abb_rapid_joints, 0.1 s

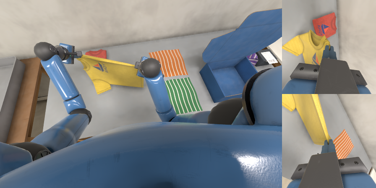R joints -23 5 139 -12 -106 -49, 482 -92 1056, 62 5 -78, 71 -45 54, 4. L joints 12 24 108 18 -97 61, 647 262 1056, 60 -19 -78, 70 -36 62, 4. Torso joints 692. Base. Camera 89 -12 1594, 39 -8 -92, -20 -98 0
T_ROB_R: MoveAbsJ [-23.3,4.9,138.5,-12.2,-106.2,-48.5], vmax, fine, tool0;
T_ROB_R: g_MoveTo 3.6;
T_ROB_L: MoveAbsJ [11.6,24.3,108.5,18.1,-97.2,61.4], vmax, fine, tool0;
T_ROB_L: g_MoveTo 3.6;
Set_torso [692.2];
Set_base [0.0,0.0,0.0];

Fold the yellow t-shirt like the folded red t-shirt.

T_ROB_R: MoveAbsJ [-22.2,8.2,136.8,-12.8,-105.1,-54.3], vmax, fine, tool0;
T_ROB_R: g_MoveTo 4.0;
T_ROB_L: MoveAbsJ [12.4,23.8,111.5,17.7,-96.1,65.1], vmax, fine, tool0;
T_ROB_L: g_MoveTo 3.8;
Set_base [-0.1,-0.2,0.0];
